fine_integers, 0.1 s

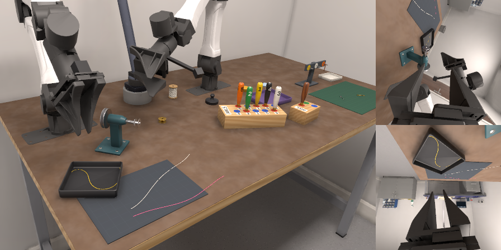R 303 -336 124, 72 0 -69, -14 98 -15, 22. L 250 -116 161, 40 -85 -35, 24 -27 93, 60. Camera 885 -571 463, -65 60 -47, 66 75 6
30345,-33578,12362,-2419,23233,-1072,2200,24954,-11603,16144,18599,5171,2242,6026

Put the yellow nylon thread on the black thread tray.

29685,-33557,13923,-2525,23340,-1073,2177,24958,-11599,16134,18599,5171,2242,6024
